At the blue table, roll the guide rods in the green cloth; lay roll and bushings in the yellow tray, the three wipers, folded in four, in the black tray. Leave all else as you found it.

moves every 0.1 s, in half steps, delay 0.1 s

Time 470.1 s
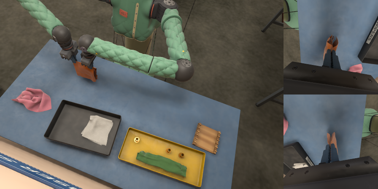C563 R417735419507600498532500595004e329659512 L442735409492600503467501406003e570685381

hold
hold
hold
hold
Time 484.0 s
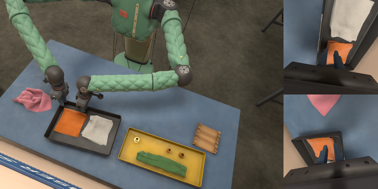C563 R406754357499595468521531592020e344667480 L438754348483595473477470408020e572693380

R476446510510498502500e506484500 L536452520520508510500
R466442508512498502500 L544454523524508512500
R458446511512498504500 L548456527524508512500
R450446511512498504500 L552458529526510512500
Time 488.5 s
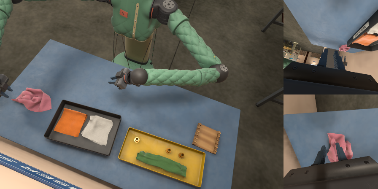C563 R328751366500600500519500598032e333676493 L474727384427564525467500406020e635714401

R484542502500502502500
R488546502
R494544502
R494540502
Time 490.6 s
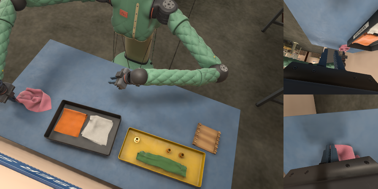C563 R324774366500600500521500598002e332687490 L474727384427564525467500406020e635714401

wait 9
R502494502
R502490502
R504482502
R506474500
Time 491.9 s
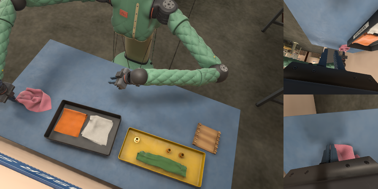C563 R324773366500600500521500598002e332687490 L474727384427564525467500406020e635714401

R510466500
R512460500e512490482
R514450500e512486484
R518444502500500498500e512482486
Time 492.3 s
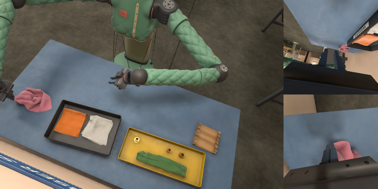C563 R326766366500600500520500598002e332683491 L474727384427564525467500406020e635714401

R520442502
R522440502
R526436502
R526436504
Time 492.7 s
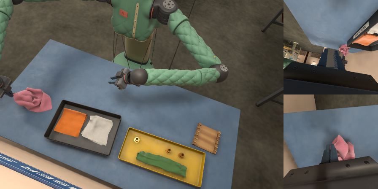C563 R330754366500600500520500598002e333678492 L474727384427564525467500406020e635714401

R526436506
R526438506
R526438504
R526438504
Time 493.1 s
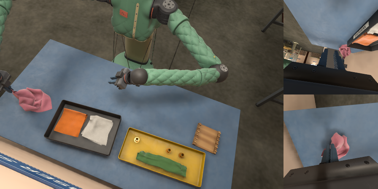C563 R335741367501600500520500598002e333672494 L474727384427564525467500406020e635714401

R526438508
R526438510
R526436510e514476490
R524438512e514476490
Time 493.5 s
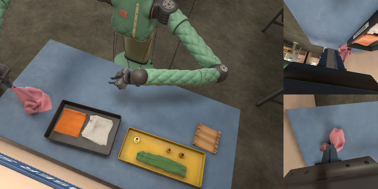C563 R341729368500600500520500598002e334666496 L474727384427564525467500406020e635714401

R524438514e512480492
R524438516e510484494
R524438516e512480492
R524438518
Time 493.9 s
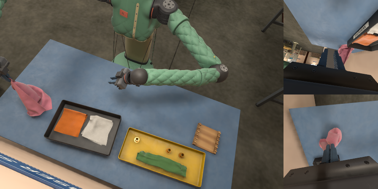C563 R346716371500600500520500598002e335660498 L474727384427564525467500406020e635714401

R524440518
R524440518
R524442518
R524442520
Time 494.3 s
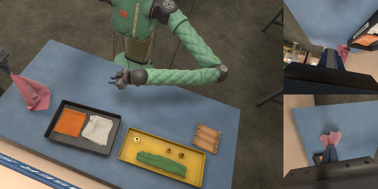C563 R351703375501600500520500598002e336655501 L474727384427564525467500406020e635714401

R526442522
R528444522
R530444524
R532446528e512478500
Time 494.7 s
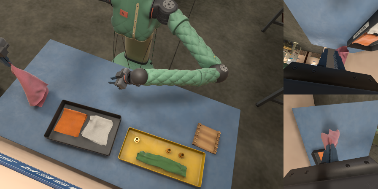C563 R356692379500600500520500598002e337650504 L474727384427564525467500406020e635714401

R534450530
R536450530
R536452532
R536454532
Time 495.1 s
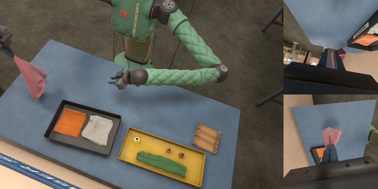C563 R363681385500600500520500598002e338645508 L474727384427564525467500406020e635714401

R538456534
R542458535
R546460533
R548464533
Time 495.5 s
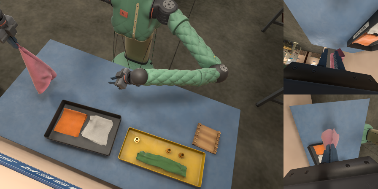C563 R372673392500600500520500598002e338641512 L474727384427564525467500406020e634714401

R552472531e510482498
R556476529
R556480527
R558486527
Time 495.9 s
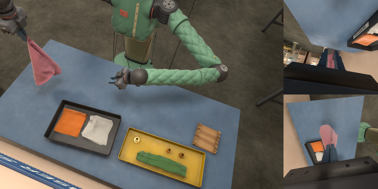C563 R383667398500600500521500598002e339637515 L474727384427564525467500406020e634714401

R560490525
R560492523
R562492523
R562494523
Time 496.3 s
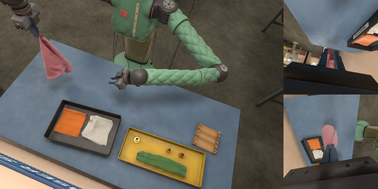C563 R395666402500600500521500598002e341634515 L474727384427564525467500406020e634714401

R562494519e520484482
R564494517
R564494515
R562494511
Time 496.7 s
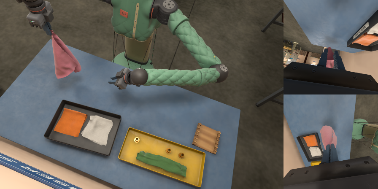C563 R409665406500600500521500598002e344630514 L474727384427564525467500406020e634714401

R558496507
R556498505
R552498503
R544496503
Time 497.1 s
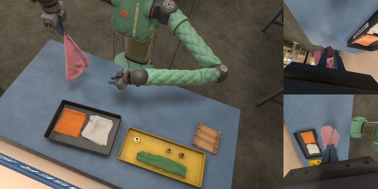C563 R422665407500600500520500598002e349627510 L474727384427564525467500406020e634714401

R538496502
R532498502
R526498502
R518498502
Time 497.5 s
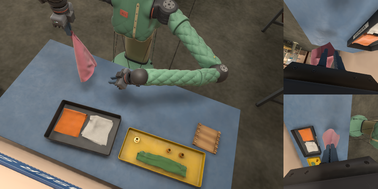C563 R430665407500600500521500598002e352624507 L474727384427564525467500406020e634714401

R512498502e512494484
R506498504e508496488
R504496504e504502488
hold
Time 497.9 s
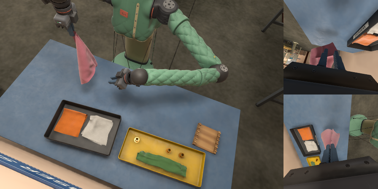C563 R433665407500600500521500598002e354623506 L474727384427564525467500406020e634714401

hold
hold
hold
hold
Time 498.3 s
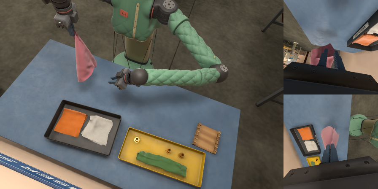C563 R433665407501600500520500598002e354623506 L474727384427564525467500406020e634714401

hold
hold
R498498504
hold
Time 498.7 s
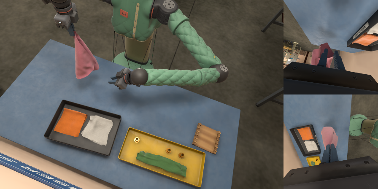C563 R433665407501600500520500598002e354623506 L474727384427564525467500406020e634714401

hold
hold
hold
R498496504
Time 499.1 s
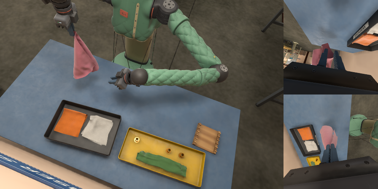C563 R433665407500600500520500598002e354623506 L474727384427564525467500406020e634714401

R496498504
hold
R498498504
hold
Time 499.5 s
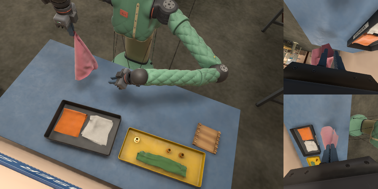C563 R432665407501600500520500598002e354623506 L474727384427564525467500406020e634714401

hold
hold
hold
hold
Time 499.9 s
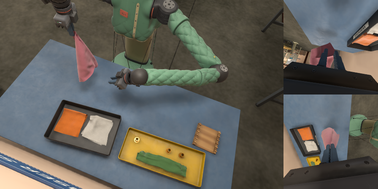C563 R432665407500600500520500598002e354623506 L474727384427564525467500406020e634714401

hold
hold
hold
hold
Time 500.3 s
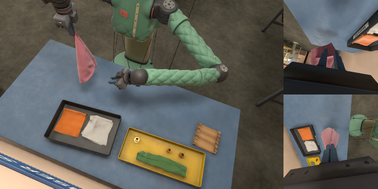C563 R432665407500600500520500598002e354623506 L474727384427564525467500406020e634714401

hold
hold
hold
hold
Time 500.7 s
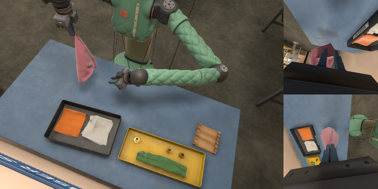C563 R432665407500600500520500598002e354623506 L474727384427564525467500406020e634714401

hold
hold
hold
hold
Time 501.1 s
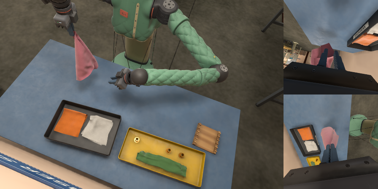C563 R432665407500600500520500598002e354623506 L474727384427564525467500406020e634714401

hold
hold
hold
hold
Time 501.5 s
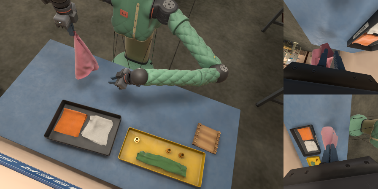C563 R432665407500600500520500598002e354623506 L474727384427564525467500406020e634714401

hold
hold
hold
hold
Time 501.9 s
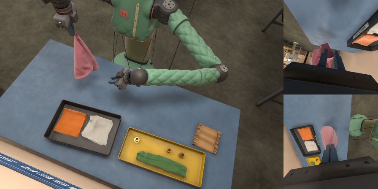C563 R432665407500600500520500598002e354623506 L474727384427564525467500406020e634714401

hold
hold
hold
hold
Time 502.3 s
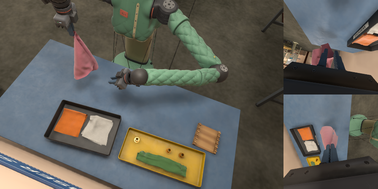C563 R432665407500600500520500598002e354623506 L474727384427564525467500406020e634714401

hold
hold
hold
hold
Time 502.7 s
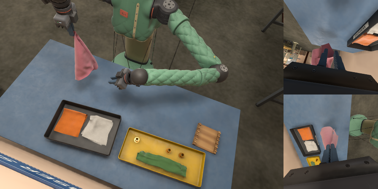C563 R432665407500600500520500598002e354623506 L474727384427564525467500406020e634714401

hold
hold
hold
hold
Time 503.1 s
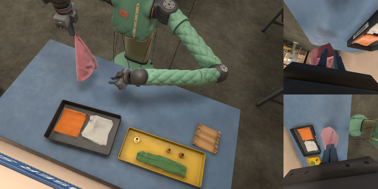C563 R432665407500600500520500598002e354623506 L474727384427564525467500406020e634714401

hold
hold
hold
hold
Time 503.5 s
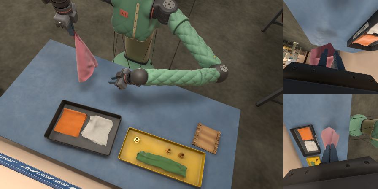C563 R432665407500600500520500598002e354623506 L474727384427564525467500406020e634714401

hold
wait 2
R498496500 L498494504500498500516
R496496496498502500500 L496492506500492502500
R492498488498504500500 L496488508500486502500
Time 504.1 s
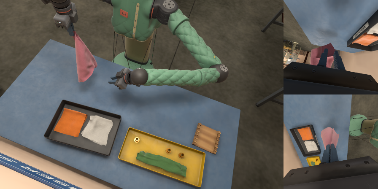C563 R432665407500600500520500598002e354623506 L474727384427564525468500405020e634714401

R488498482500506500500 L494486512500480504500
R484498478500506500500 L492482514500474504500
R484498474500508502500 L490480514500470506500
R484498474498508502500 L486478516500468506500
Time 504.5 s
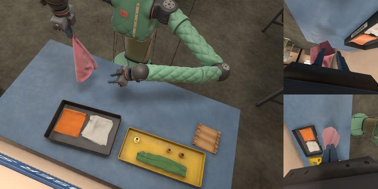C563 R430665402500600500524500597002e355623504 L473725386423562514482500402036e637712402

R486496474498508500500 L486480516500468506500e502480500
R484496476500508500500 L484480514500468506500e494476496
R484498478500508500500 L484480514500468506500
R486498480498508500500 L482482514500470506500
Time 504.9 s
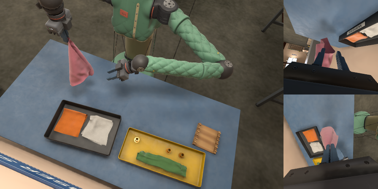C563 R427665396500600500530500595002e357623501 L470721388419558495505500400036e638707403

R488496478498508500500 L480480516498468504500
R488498480500506500500 L480482516498468504500
R488498480500506500500 L478482516498468504500
R488498480500508500500 L476482516498468504500
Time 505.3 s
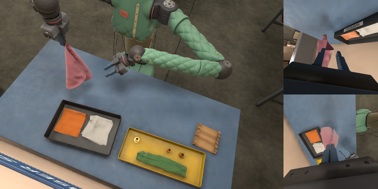C563 R425665391500600500535500594002e358624498 L466718391420555476528499404036e634704400

R488498482498508500500e510500476 L472480518498468504500
R488498486498508500500 L472482518498468504500
R490496488500508500500 L472484518498468504500
R492498488500506500500 L472486514498468504500
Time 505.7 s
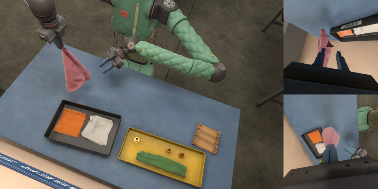C563 R423665386500600499540501592002e360623496 L461714393427553457550499413036e623704394

R494496490500506500500 L472486508498468502500
R496496494 L472488506498468502500
R496496496498504500500 L470490502498468500500e410486473
R496496496 L470490498500468500500
